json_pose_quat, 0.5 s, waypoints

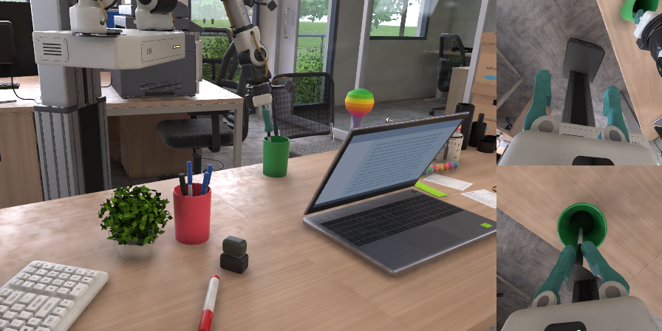R 468 -29 883, 27 -2 -96, 12 -99 5, 7. L 351 121 1106, 0 0 -100, 0 -100 0, 72. Camera 651 -1212 1171, -19 93 -32, 98 21 3
{"right": {"position": [0.468, -0.029, 0.883], "rotation": [0.018, 0.989, 0.066, 0.134], "gripper": 0.007}, "left": {"position": [0.351, 0.121, 1.106], "rotation": [0.000, -1.000, 0.000, 0.001], "gripper": 0.072}}

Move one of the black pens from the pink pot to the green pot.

{"right": {"position": [0.468, -0.030, 0.882], "gripper": 0.027}, "left": {"position": [0.350, 0.121, 1.106]}}
